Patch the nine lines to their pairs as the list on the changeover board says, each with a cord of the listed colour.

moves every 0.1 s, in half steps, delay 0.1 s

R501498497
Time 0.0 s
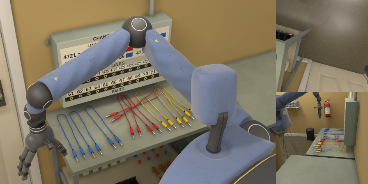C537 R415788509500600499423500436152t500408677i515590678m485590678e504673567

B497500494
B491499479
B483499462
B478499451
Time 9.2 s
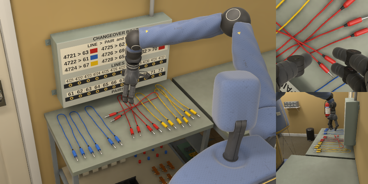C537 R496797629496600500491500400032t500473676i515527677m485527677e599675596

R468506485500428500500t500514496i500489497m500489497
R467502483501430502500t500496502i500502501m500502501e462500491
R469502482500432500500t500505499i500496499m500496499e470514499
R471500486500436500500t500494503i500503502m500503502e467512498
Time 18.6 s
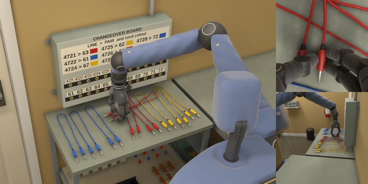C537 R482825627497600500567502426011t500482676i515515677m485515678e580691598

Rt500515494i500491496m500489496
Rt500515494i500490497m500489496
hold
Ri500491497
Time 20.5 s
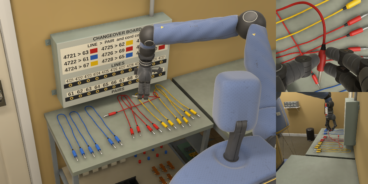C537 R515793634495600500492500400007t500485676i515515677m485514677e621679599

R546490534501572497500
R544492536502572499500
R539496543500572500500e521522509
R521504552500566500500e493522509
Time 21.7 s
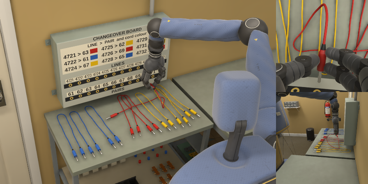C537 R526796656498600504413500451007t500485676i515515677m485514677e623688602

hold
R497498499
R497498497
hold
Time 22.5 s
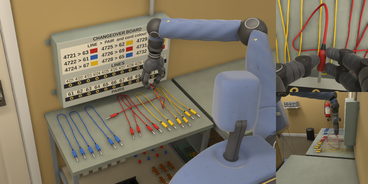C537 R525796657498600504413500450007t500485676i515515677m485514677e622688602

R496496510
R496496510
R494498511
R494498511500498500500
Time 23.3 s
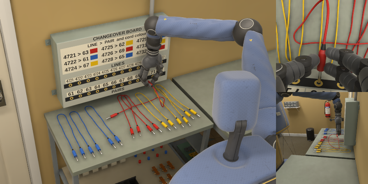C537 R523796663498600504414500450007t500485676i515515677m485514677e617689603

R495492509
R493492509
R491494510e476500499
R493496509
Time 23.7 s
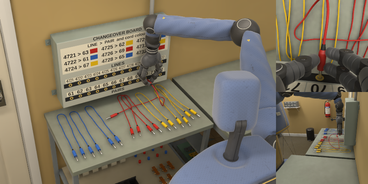C537 R521795665498600503414500450007t500485676i515515677m485514677e614689603

R496494506
R498496501
Rt500511496i500489496m500489496
Rt500502499i500497499m500496499
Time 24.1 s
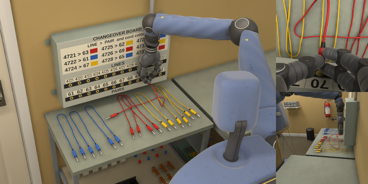C537 R521794666498600504414500450000t500492673i515510675m485509676e613688602

Rt500500501i500499500m500498500
R501500497t500497501i500502501m500502500
R501496497t500490503i500508502m500509502
Rt500485503i500512502m500513502
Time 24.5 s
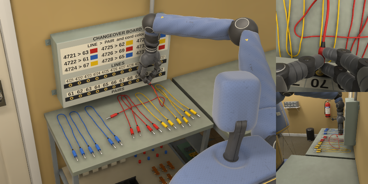C537 R521794667498600504414500450000t500489674i515512676m485511676e613688602

R499496496t500486503i500512502
R500488496t500492501i500507501m500507501
R501480493
R505490485
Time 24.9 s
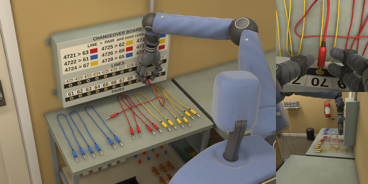C537 R521792666498600504414500450024t500476676i515523678m485522678e613687602

R509504479
R509506484
hold
hold
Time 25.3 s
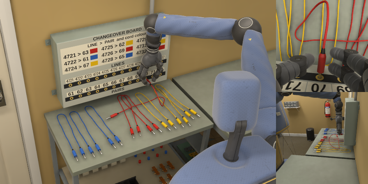C537 R522793664498600504414500450024t500476676i515523678m485522678e616687602

hold
hold
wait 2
R501496497
hold
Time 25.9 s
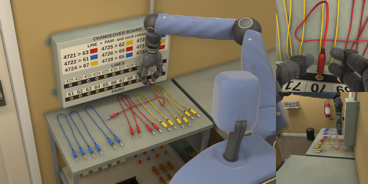C537 R522793664498600504414500450024t500476676i515523678m485522678e616687602

hold
hold
R499504498505498502500t500501500i500499500m500498500
R500512500511496506500t500505499i500496499m500495499
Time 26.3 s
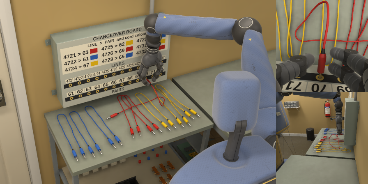C537 R522794664497600505414500449024t500476676i515523678m485522678e617688602

R501516502512494508500t500502500i500498500m500498500
R498514501511494506500t500500501i500500501m500501500
R497506499506496504500t500498501i500501501
hold
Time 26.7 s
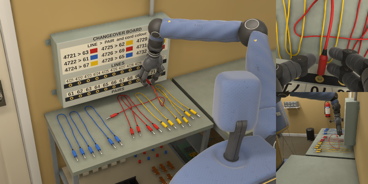C537 R522797665493599512416500446021t500477677i515522678m485521678e623689603

hold
Rt500505500i500495500m500496500
Ri500494500m500495500
Rt500506500i500494500m500495500
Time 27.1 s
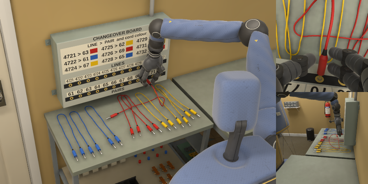C537 R522797665492599512416500446016t500481677i515518679m485519678e624690603

Rt500506500i500494500m500495500
Rt500506500i500494500m500495500
Rt500507497i500494497m500495498
Rt500521489i500483492m500483493
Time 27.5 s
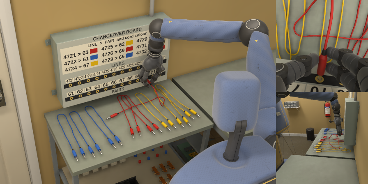C537 R522797665492599512416500446009t500484678i515515679m485516679e624689603

Rt500534479i500473485m500473486
Rt500537476i500470484m500470484
Ri500469484
Rm500470485
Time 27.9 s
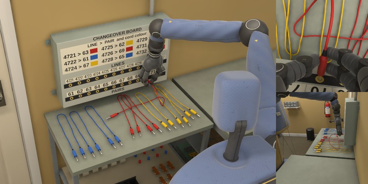C537 R522797665492599512416500446006t500486675i515514677m485515678e624690603

hold
hold
R498496501
R499494503500502500500
R496494506
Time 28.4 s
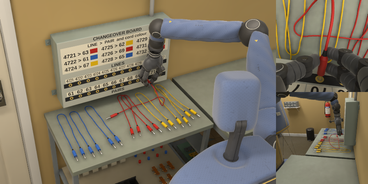C537 R522797665492599512416500446005t500487675i515514677m485516678e623690603

R494496511
R493494514
R493494514
R491494516
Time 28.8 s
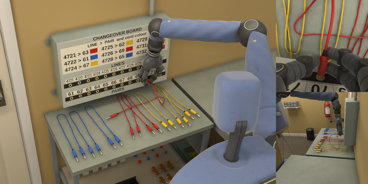C537 R522797667492599512416500446006t500487675i515514678m485516678e621690603

R491494516
hold
hold
R499494503t500535479i500470485
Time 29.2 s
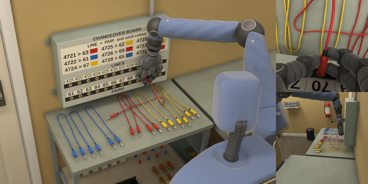C537 R521797668492599512416500446005t500487675i515514678m485516678e620691603

R500494500t500526486i500478490m500477490
Rt500507496i500494497m500493497
R500494500t500492501i500506500m500504500
Rt500490501i500507500m500505500
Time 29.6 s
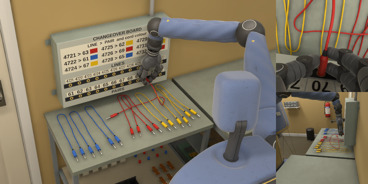C537 R521797668492599512416500446008t500486675i515515678m485517678e620690603

Rt500490501i500507500m500505500
R499494498t500495501
R500492494t500500501i500501500m500501500
R504480488t500501500
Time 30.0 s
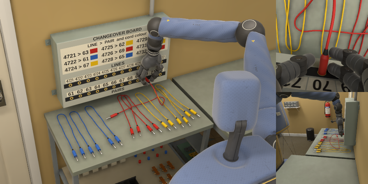C537 R521797669492599512416500446023t500476676i515522678m485522678e621690603

R509464479499496498500m500499500e506480493
R524454452497480497500e526468490
R537454425494464496500t500499500i500501500m500501500e548466485
R545466413493448494500
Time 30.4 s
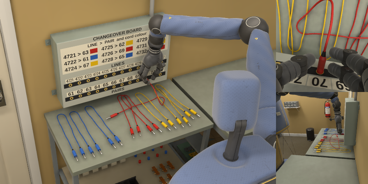C537 R525790661492599510422500438022t500477676i515521678m485521678e628683600

R543480414493434492500
R535492430495426493500
R526502451496424495500e527486492
R519504462497424497500e514486492
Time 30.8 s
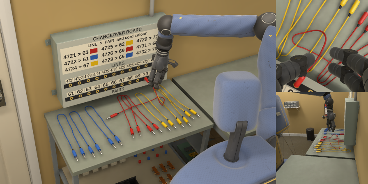C537 R533786645493600504462501408024t500476676i515522678m485523678e638678597

R516504470497424497500e509488494
R517502472499424498500e506488493
R515504473499424498500e506488493
R516504474499424498500e504488494
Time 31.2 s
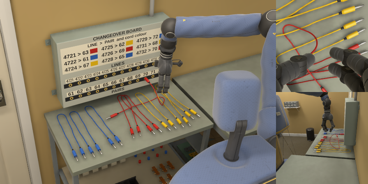C537 R537788638494600499519500402024t500476676i515522678m485523678e640674595

R516504474499424498500e501486493
R515504473500424500500
R515504473500426500500e510512504
R513502473500426500500e509516507
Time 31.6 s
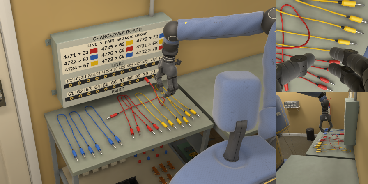C537 R540789633496600496571500429024t500476676i515522678m485523678e642672594

R516504474499424498500e502500499
R515504473501424497500e497486493
R512504471502426499500e500490496
R512510471500424500500e511516506
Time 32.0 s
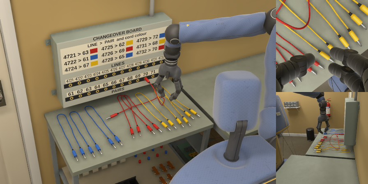C537 R544791628499600496598500480024t500476676i515522678m485523678e643670593

R516518474500426500500e512522508
R516530476500430500500e504512505
R512534476500436500500e500508504
R507530480500452500500e503524512
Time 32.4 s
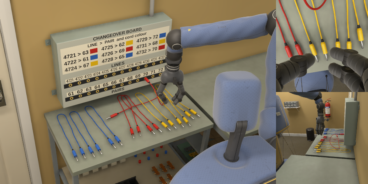C537 R547797622501600496594500534024t500476676i515522678m485523678e644672593

R506522487500470500500e509540518
R504512494500486500500e510532513
R500502496500496500500
hold
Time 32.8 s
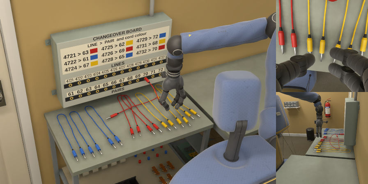C537 R548801621502600496585500552024t500476676i515522678m485523678e646677596

hold
hold
hold
R501512497t500501500i500499500m500499500
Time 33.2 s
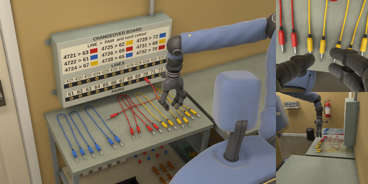C537 R548801620502600497585500553024t500476676i515522678m485523678e646677596

R501530497501502502500t500506498i500496499m500495499
R500550496499502503500t500502500i500499500m500499500
R502566495500504504500t500507498i500495499m500495499
R501570497t500501500i500499500m500499500e511568523
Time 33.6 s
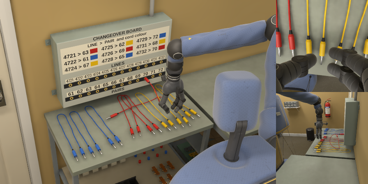C537 R548810620501600496586501551018t500480676i515520677m485520678e646684598

R500566496t500506498i500495499m500495499e511572523
R500550496501500502500t500496502i500501501m500502501
R500530496i500502501m500502501
R499518496t500495502
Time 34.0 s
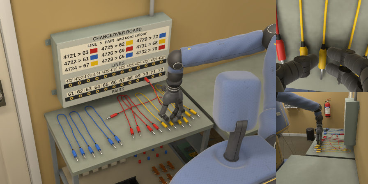C537 R549823620500600496586502550014t500482676i515518677m485518677e647695602

R499514498
R499512498t500504500i500497501m500496500
Rt500505500
R499512498m500496500
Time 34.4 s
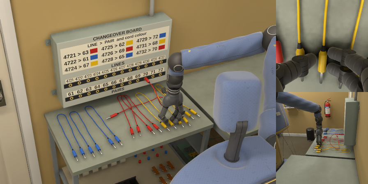C537 R549825620499600497586502550015t500480677i515518677m485518678e647695602

Rt500505500i500496501m500496500
Rt500505500m500496500
Rt500499500i500496501m500501500
Rt500503498i500499499m500498499
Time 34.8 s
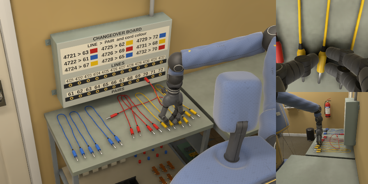C537 R549825620499600497586503550010t500483677i515515678m485515678e648695602

Rt500509496i500495498m500494498
Rt500515494i500491496m500489496
Rt500516494i500490497m500489496
hold
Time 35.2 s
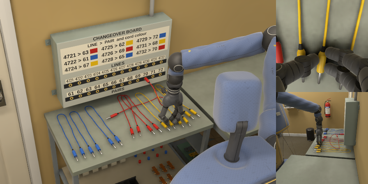C537 R549825620499600497586503550007t500485676i515514677m485514677e647695602

hold
hold
hold
R500496496499502498500
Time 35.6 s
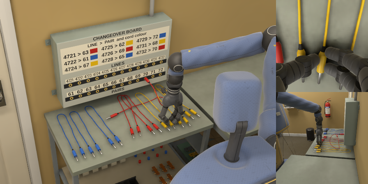C537 R549825620499600497586503550007t500485676i515514677m485514677e647695602

R499478498499506496500
R494450502499516496500
R486424508499526496500
R471412520499546496500e476462493
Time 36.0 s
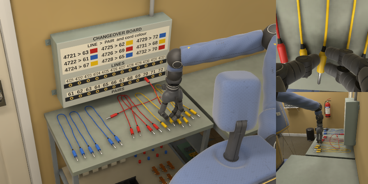C537 R547816621500600496592501540007t500485676i515514677m485514677e647691601

R458408534501566497500
R450412541501574497500
R448422542499576498500e453468495
R450434537500576500500e451460491
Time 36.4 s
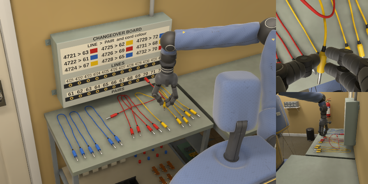C537 R537797630499600495599500487006t500486676i515514677m485514677e638683599

R455446527502576499500e462478496
R461464516502576499500t500507497i500494498m500493498e468492500
R465478510502576499500i500495498e470486495
R468488502502574499500t500496505i500501503m500502503e476496499
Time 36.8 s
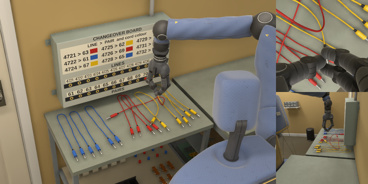C537 R528789635497600496575499434000t500495672i515507675m485507675e630678598

R481494497503548501500m500501503e489508504
R494498496t500498503i500500502m500500502
Rt500501500i500499500m500499500
Rt500507497i500494498m500494498
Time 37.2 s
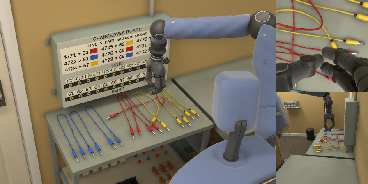C537 R526788635496600498559500419000t500492676i515508678m485508678e629678598

R500502494500492500500t500504497i500497498m500498498
R502508488500482500500t500494500i500506500m500506500
R505520481500464500500t500484501i500514501m500514501
R507532474500446500500t500483501i500515501m500515501
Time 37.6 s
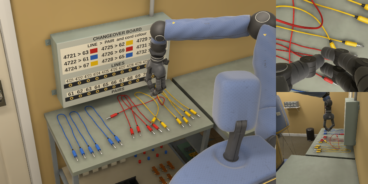C537 R526791633497600497571500429002t500488676i515512677m485512677e630679598

R506538467500436500500t500488501
R506538467500436500500e494500500
R507530474500448500500
R505518481500464500500
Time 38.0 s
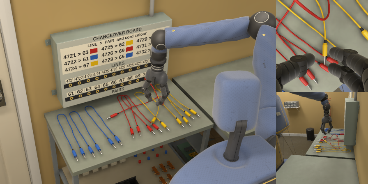C537 R528800627499600496595500468024t500476677i515522678m485522678e629678598

R504508488500480500500
hold
hold
R498510494498504501500t500502500i500499500m500499500
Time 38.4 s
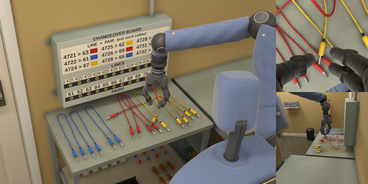C537 R529801626499600496597500477024t500476677i515522678m485523678e629678598

R496528491497508499500
R496548489497512499500t500507498i500495499m500495499
R493564488497514499500t500502500i500499500m500499500
R496570489497512499500t500507498i500495499m500495499
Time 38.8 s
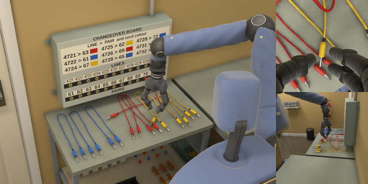C537 R528812624499600494595499469017t500481676i515520677m485520677e627685601

R496564491497510499500t500499501i500499501m500499501e489542515
R500546494t500503499i500497499m500497499e491528510
R498530494t500497502i500501501m500501501
R498520494501500502500t500498501
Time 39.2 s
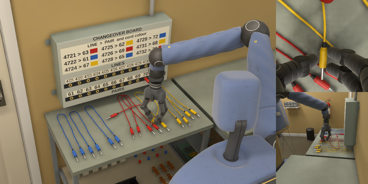C537 R527823623500600493594498465013t500482676i515518677m485518677e625692604

R501516497
R501508497
R499508498t500505500i500497501m500495500
hold
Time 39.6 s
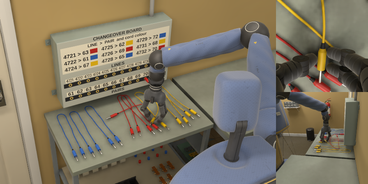C537 R527824623499600493593498465015t500481677i515518677m485518678e625693604

Rt500505500i500502501m500494500
Rt500503499i500498500m500497499
Rt500509496i500493498m500492497
Rt500515494i500488497m500488495
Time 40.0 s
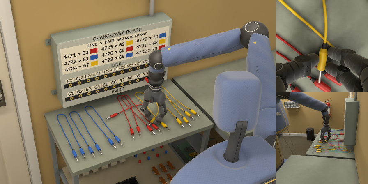C537 R527824623499600493593498464011t500484677i515518677m485516679e625693604

Rt500516493i500487496m500487494
Rm500487495
hold
hold
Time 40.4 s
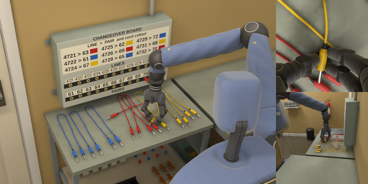C537 R527825623500600493593498464009t500485676i515517677m485515678e625693604

R499494498501500502500
R499478498501504502500
R498456501503508501500
R495430504504516500500
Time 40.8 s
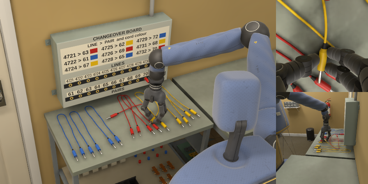C537 R527820624499600494592499461009t500485676i515517677m485515678e626691603

R485408512504534500500
R478396521503554501500e499464487
R472402526500564500500e489470489
R468414528500570500500e480480493
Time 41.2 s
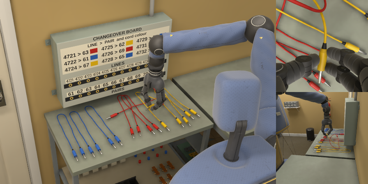C537 R523799628496600497572500431009t500485676i515517677m485515678e627683600

R471434524500572500500
R476452516502570499500e478484494
R480472508502570499500e475478491
R480484504500572500500e480494497
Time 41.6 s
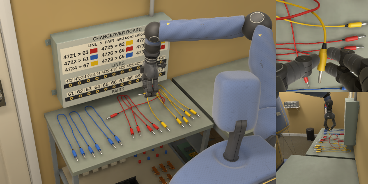C537 R517789633496600499525500403009t500485676i515517678m485515678e623678598

R482492503500572500500
R483494505500570500500e482506503
R484496502500572500500e477492496
R482496503502572499500e477502501
